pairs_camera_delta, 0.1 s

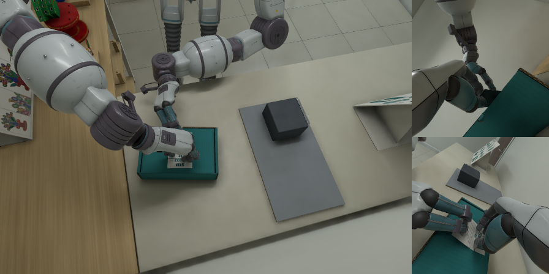R -84 49 745, -4 40 92, 100 5 2, 18, tips 21 40 153, 30 79 155, 6 77 155. L -88 -10 771, 40 91 11, 10 -16 98, 1, tips 22 -48 153, 30 -71 154, 6 -68 154. Base. Camera 1633, 4 -40 -92

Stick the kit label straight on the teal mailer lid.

R: position x=+0 y=-9 z=+10 rotation rx=+0.1 ry=+0.0 rz=-0.1 grip=+1 thumb thumb_x=+1 thumb_y=-1 thumb_z=+0 index index_x=+0 index_y=+0 index_z=+0 middle middle_x=+0 middle_y=+0 middle_z=-1 | L: position x=+0 y=-4 z=-2 rotation rx=-0.7 ry=+0.1 rz=+0.0 grip=+17 thumb thumb_x=-1 thumb_y=+12 thumb_z=-1 index index_x=+0 index_y=-9 index_z=+0 middle middle_x=+0 middle_y=-10 middle_z=+0 | base forward=+0 left=+0 turn_left=+0.0
